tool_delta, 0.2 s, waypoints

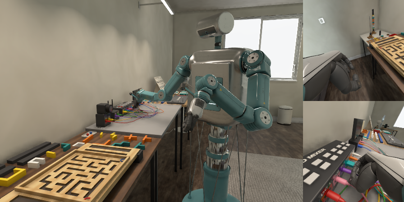R -172 401 1835, -51 85 14, 28 1 96, 0, tips 17 42 105, 20 52 106, 6 43 72. L 121 246 726, -42 91 4, 10 0 99, 10, tips 17 -29 106, 17 -65 108, 7 -44 74. Base. Camera 436, 0 18 98, 100 0 0

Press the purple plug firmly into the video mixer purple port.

R506500503498502501500t503517489i503485490m500500497 L501500500500500500499t500499500i500500500m500500500 B500500500
